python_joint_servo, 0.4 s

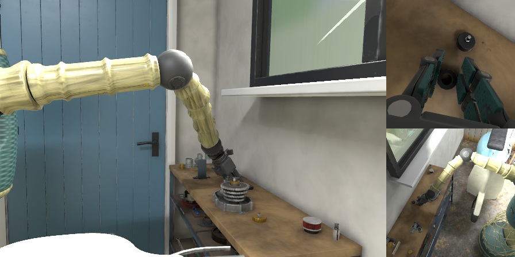R joints 104 31 41 79 66 34 78, 1005 -299 31, 60 -9 -79, -14 -99 0, 30. Torso joints 734. Base. Camera -21 -1199 401, 65 76 -9, 76 -65 2
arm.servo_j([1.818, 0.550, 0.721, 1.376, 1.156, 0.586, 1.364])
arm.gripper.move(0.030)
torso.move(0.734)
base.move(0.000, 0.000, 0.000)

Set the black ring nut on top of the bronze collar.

arm.servo_j([1.847, 0.558, 0.721, 1.394, 1.179, 0.599, 1.344])
arm.gripper.move(0.021)
